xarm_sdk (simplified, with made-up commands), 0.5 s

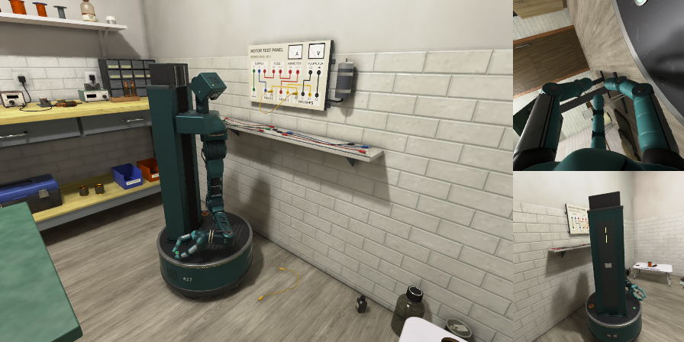R -27 -277 316, -70 -61 -36, 65 -35 -67, 24, tips 0 -20 152, 17 10 152, -18 10 152. Base. Camera 516 -1186 1133, -17 91 -37, 98 19 1
arm.set_servo_cartesian([-26.8, -276.9, 316.3, -118.5, 40.4, 111.5])
arm.set_gripper_position(137)
arm.move_thumb(0.0, -20.1, 152.2)
arm.move_index(17.4, 10.1, 152.0)
arm.move_middle(-17.6, 10.2, 152.3)
base.move(0.0, 0.0, 0.0)

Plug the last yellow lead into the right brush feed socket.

arm.set_servo_cartesian([42.0, -322.0, 301.7, -122.5, 30.8, 114.2])
arm.set_gripper_position(139)
arm.move_index(17.9, 9.7, 152.0)
arm.move_middle(-17.7, 10.7, 152.3)
base.move(-0.9, 0.0, 0.0)
